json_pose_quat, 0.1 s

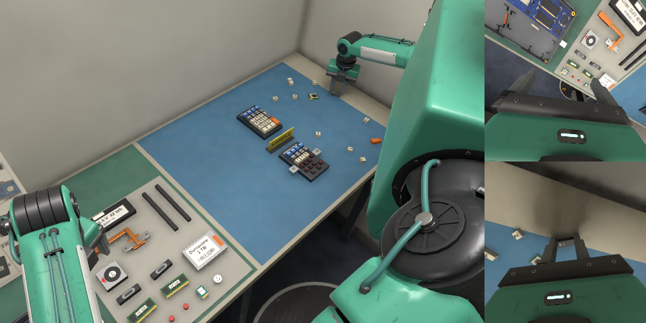R 283 -753 20, 0 -9 -100, -100 -5 0, 34. L 560 309 257, 0 0 -100, 0 -100 0, 110. Base. Camera 214 486 943, 21 -62 -76, -92 -39 6
{"right": {"position": [0.283, -0.753, 0.020], "rotation": [0.032, 0.723, -0.689, 0.030], "gripper": 0.034}, "left": {"position": [0.560, 0.309, 0.257], "rotation": [0.000, 1.000, 0.000, -0.001], "gripper": 0.110}, "base": [0.000, 0.000, 0.000]}

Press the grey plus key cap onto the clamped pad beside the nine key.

{"right": {"rotation": [0.033, 0.723, -0.689, 0.031], "gripper": 0.000}, "left": {"rotation": [0.000, 1.000, 0.000, -0.002]}}
